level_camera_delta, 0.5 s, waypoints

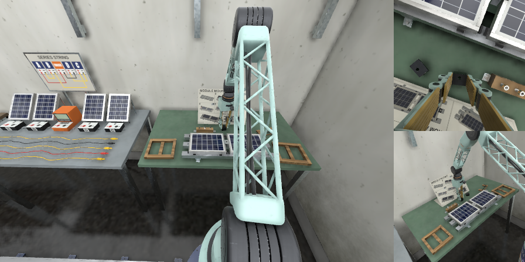R 226 736 948, 0 100 0, -98 0 -19, 39. Base. Camera 1605, 0 64 76, 100 0 0

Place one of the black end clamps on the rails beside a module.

R552438455502459499462 B500500500
